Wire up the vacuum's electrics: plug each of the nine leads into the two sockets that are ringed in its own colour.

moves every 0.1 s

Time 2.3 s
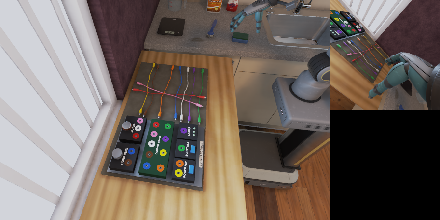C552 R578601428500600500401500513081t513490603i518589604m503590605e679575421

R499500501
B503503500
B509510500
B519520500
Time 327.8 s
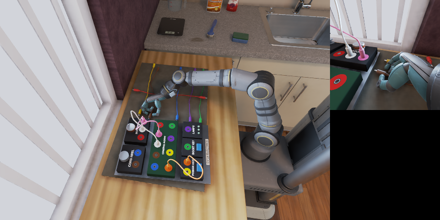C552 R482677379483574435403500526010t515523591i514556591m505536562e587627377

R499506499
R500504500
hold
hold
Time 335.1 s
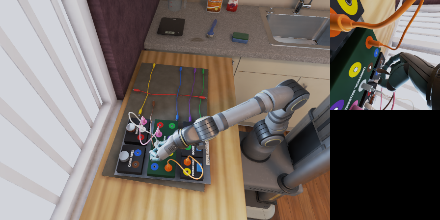C552 R489659329441567545439500421002t514528590i517547591m505537553e603620359

R501505502498500491500
R501507502498500487500
R501508502497500487500
R501507501498500490500t502505498i499495497
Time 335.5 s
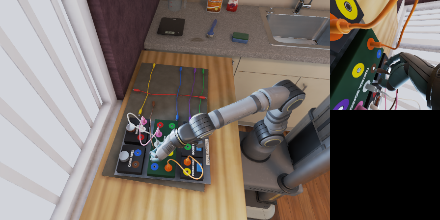C552 R490662329451575543439506421002t514528590i517547591m505537553e600621359

R500506501
hold
R499503500
R499503500
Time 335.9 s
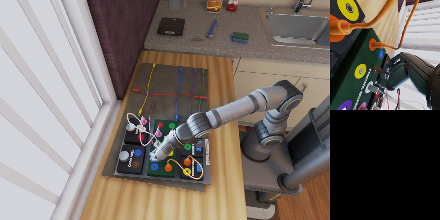C552 R490663329453577543440507421002t515528590i516547591m505537553e599621359

R499503500
Rt501506497i501494497
Rt501508497i501493497
Rt502509497i502492496
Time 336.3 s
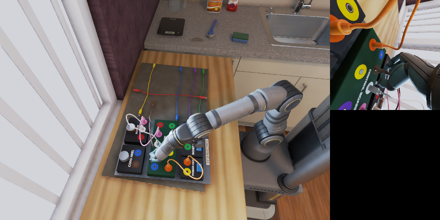C552 R490664329453577543440507421002t514528590i515547591m505537553e598621359

Rt502510496i502491495
Rt502511495i502489494
Rt502512495i501488493
hold
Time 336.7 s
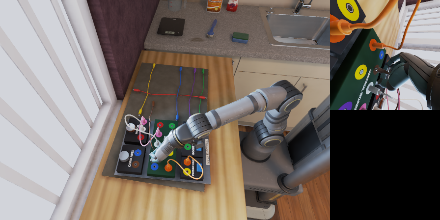C552 R490664329453577543440507421001t514529590i517547591m505537553e598621359

hold
Rt503512494
hold
Rt504518490i503484489
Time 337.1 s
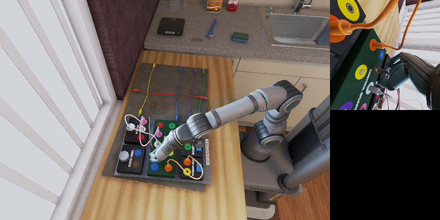C552 R490664329453577543440507421001t514529590i516547591m505537553e598621359

R500501500t504520488i504482487
Rt504521487i504481486
R500503500
R500504501
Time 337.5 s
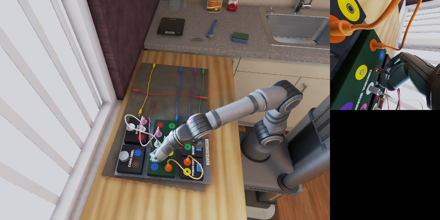C552 R490664329453577543439507421000t513529590i516546591m505537553e599621359

R500505502
R500506502
R500507502
R500508502
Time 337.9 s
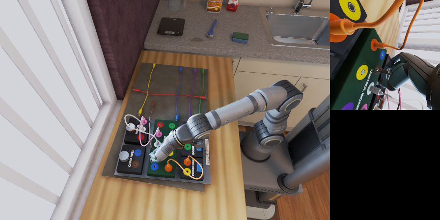C552 R490665329453577543439507421000t512530589i516547591m505537553e599621359

R500509502
R500509502
R501510501
R500506501
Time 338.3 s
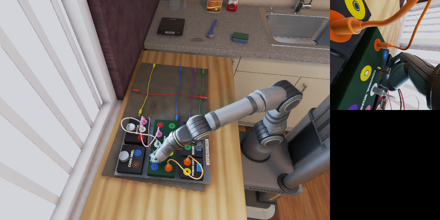C552 R490667329453577543439507421000t512530589i516546591m505537553e598621359

R500506501
R499504501t504516491i503486491
Rt503513494i502489494m500500499
Ri502489493
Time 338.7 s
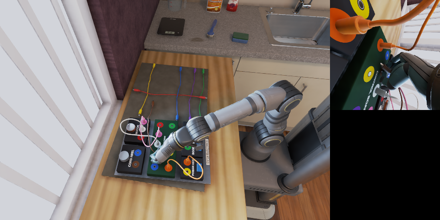C552 R490668329453577543440507421000t513534589i516541590m505538553e598621359

Rt504514492i503487491
Rt503511495i502490494
Rt503511494i502489493
Rt504514492i503488491
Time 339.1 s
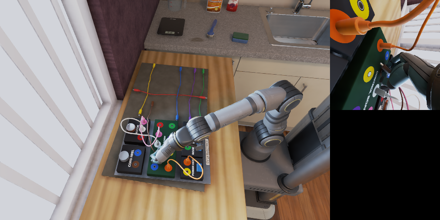C552 R490668329453577543440507421000t513534590i516541591m505538552e598621359

Rt504516490i503486489
Rt505518488i504485487m500500501
Rt505520486i504483485
Ri504482485
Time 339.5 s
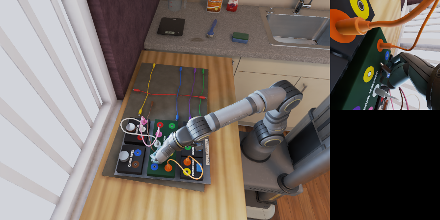C552 R490668329453577543440507421000t513535590i516541591m505538553e598621359

Rt505516489i504486488m500501498
Rt504512493i503490492
Rt503507495i502494495
Rt502502498i501498498m500501498
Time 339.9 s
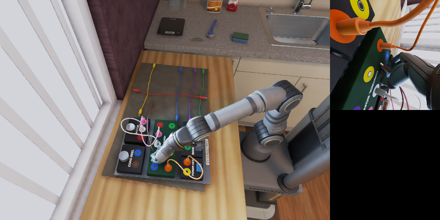C552 R490668329453577543440507421000t513534590i516541591m505539551e598621359

Rt502500499i501501499m500500501
Ri501501500m500499503
Rm500498505
Rt501500500m500499505
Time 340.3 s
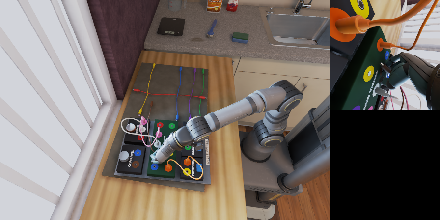C552 R490668329453577543439507421000t514533589i517542590m505537554e598621359

Rt502505498i501496498m500499504
Rt503514492i502488492
Rt504520486i503482485m501500500
Rm500501498
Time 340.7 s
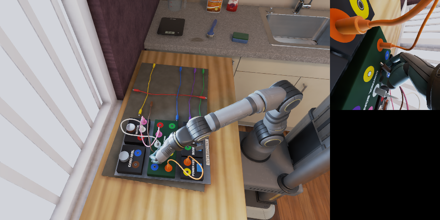C552 R490668329453577543439507421000t513535589i517541590m505537556e598621359

Rm500500498
Rt505518487i504483486m500500498
Rt504515490i503486489m500500498
Rt504516490i503485489
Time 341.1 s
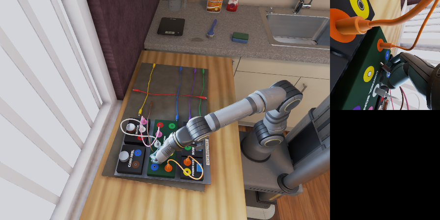C552 R490668329453577543440507421000t513535589i516541591m506537553e598621359

Rt505518488i504484487
Rt505520486i504483485
Rt505521485i504482484
hold
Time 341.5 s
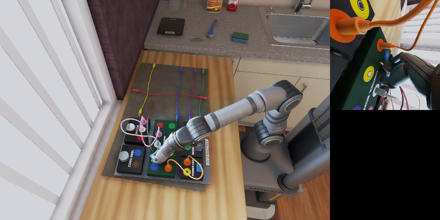C552 R490668329453577543440507421000t513535590i516541591m506538553e598621359

Rt505520485
Rt505518487i504483486
Ri504484486
Rt505517488i504485487
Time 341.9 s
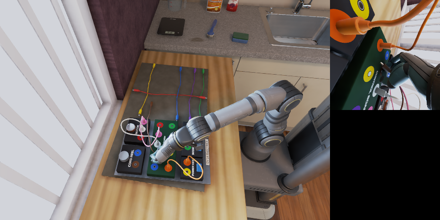C552 R490668329453577543440507421000t513535590i516541591m506538553e598621359

Rt504513491i503488490m500501498
Rt503509493i502492493
Rt502505496i501496496
Rt502500499i501500499m500501498
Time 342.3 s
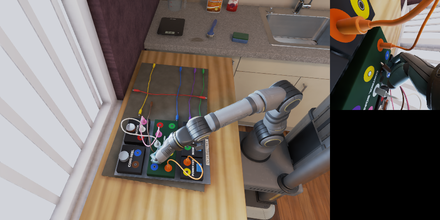C552 R490668329453577543440507421000t513535589i516542591m506539551e598621359

Rt502499500i501501500m500500501
Rt501497500i500504501m500499502
R500500501t500492501i499509502m500498506
Rt500488502i499515502m500499507
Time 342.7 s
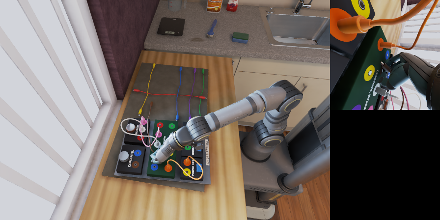C552 R490668329453577543439507421000t514530590i517544590m506537554e598621359

R499500501t500489501i498515502m500499509
Rt500494500i498515502m500500508
Rm500500506
Ri498505500m499501505
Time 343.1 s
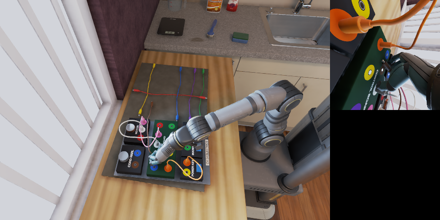C552 R490668329453577543439507421013t514522590i515559591m506537562e599621359

Rt501500500m499500504
Ri498501500
Rt501501500i499499500
Ri499497500
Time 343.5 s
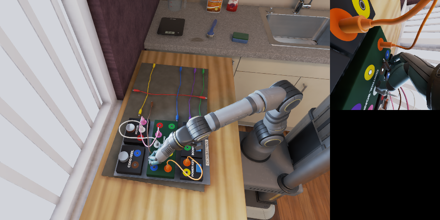C552 R490668329453577543439507421014t514522590i514560591m505536565e598621359

Ri499496501
R499499501498500497500t500501500i500496500m501500500
R499497502496500495500i500496500m501500499
R499495502493500491500i500496500
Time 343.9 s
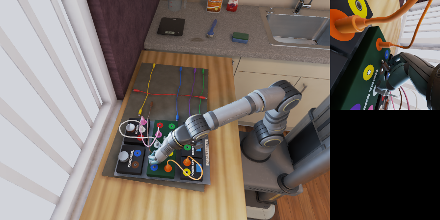C552 R490668329456580541440507421011t515523590i514556592m505536565e598621359

R499492501490500488500m500500499
R500491501487501486500m500500498
R500491500486500485500i500500499
R500491500486500485500
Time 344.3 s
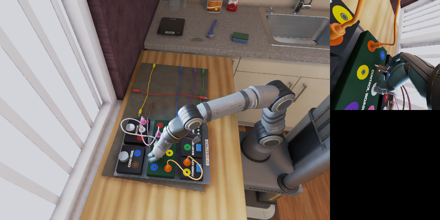C552 R490665329469591529440505420010t515523590i514555592m506536563e594623361

R500492500487500484500
R501494501487500484500i500501500
R501495501487500485500
R501496501486501485500
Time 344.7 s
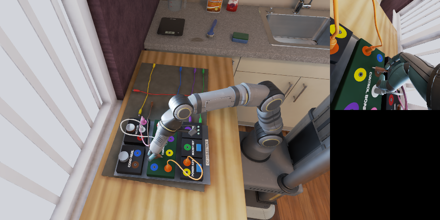C552 R491664328486598515441504419010t515523590i515556591m506536563e587625362

R501496500486501485500
R501497499486501484500
R502497499487500484500
R501497499488500486500
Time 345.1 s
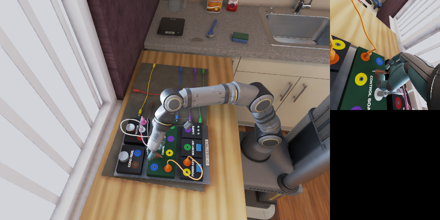C552 R492663327503600500441502420010t515523590i515556591m506536563e580629364

R501497500489500487500
R501498501491501490500
R501499501493500493500
R501499500496500496500
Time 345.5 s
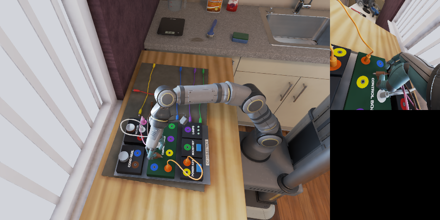C552 R493662327514598490440500420010t515523590i515556591m506536563e575632366

R500499500498500498500
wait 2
R500500501
hold
R500500501501499501500
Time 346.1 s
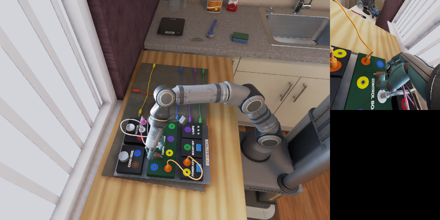C552 R493662327515598489440500420010t515523590i515556591m506536563e575632366

R499501501502497503500
R498503501504495505500
R497505501505493508500
R497507501505493508500
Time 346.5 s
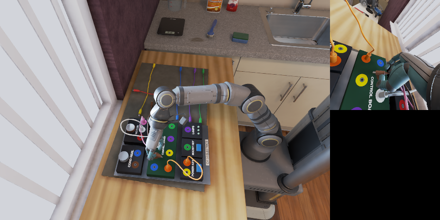C552 R492663327511599493444500417010t515523590i515556591m506536563e575632366

R498508501504495506500
R499508501
R499507501
hold
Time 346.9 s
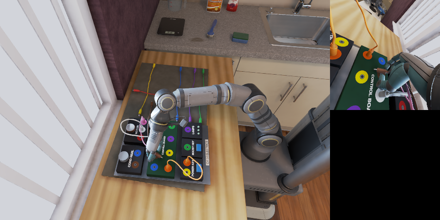C552 R491666327506600497448500415010t515523590i515556591m506536563e576632366

hold
R500501501
hold
hold
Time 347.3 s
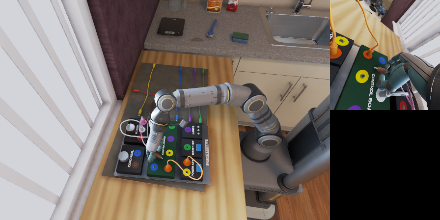C552 R491666327506600497448500415010t515523590i515556591m506536563e576631366

hold
hold
hold
R500500500
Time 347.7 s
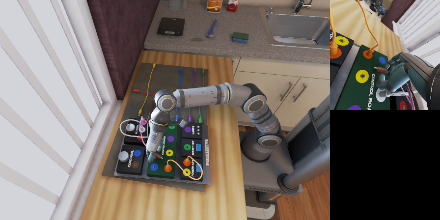C552 R491667327506600497448500415010t515523590i515556591m506536563e576631366

hold
hold
R500499500
R501500500499500499500
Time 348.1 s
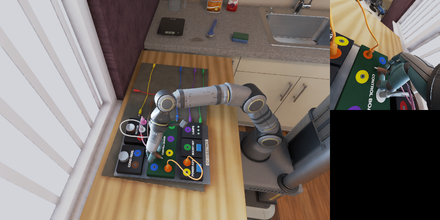C552 R491667327506600497448500415010t515523590i515556591m506536563e576631366

R501501500498500497500
R501502500497500495500
hold
hold
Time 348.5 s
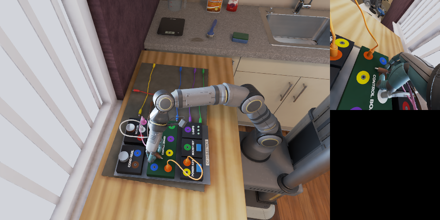C552 R492667327510599494448500415010t515523590i515556591m506536563e575632366

hold
R500500501
hold
Rt500502500i500499500
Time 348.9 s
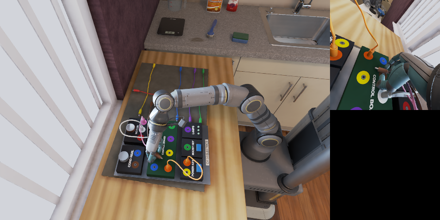C552 R492667327511599494448500415010t515523590i515556591m506536563e574633366

Rt500505500i500495500
hold
Ri500495500
Ri501495500
